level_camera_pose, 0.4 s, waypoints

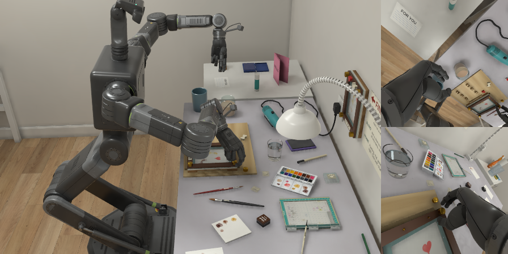R 113 1064 1453, 0 100 0, 65 0 -76, 32, tips 15 23 124, 23 71 126, 7 70 125, -10 40 65, -21 39 59. L 98 916 2006, -12 47 -88, -6 -88 -46, 23, tips 15 -27 124, 24 -66 125, 6 -66 125, -10 -40 66, -21 -39 59. Base. Camera 1117, -3 53 85, 100 5 0
R528766613500600500565500424032t500500500i500500500m500500500r500500500l500500500 L525729752488547412494412454023t500500500i500500500m500500500r500500500l500500500 B500500500

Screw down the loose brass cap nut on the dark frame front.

R528764613500600500599500486032t500501500i501501500l500501499 L525729752489547412494412453024r500500499l499500499
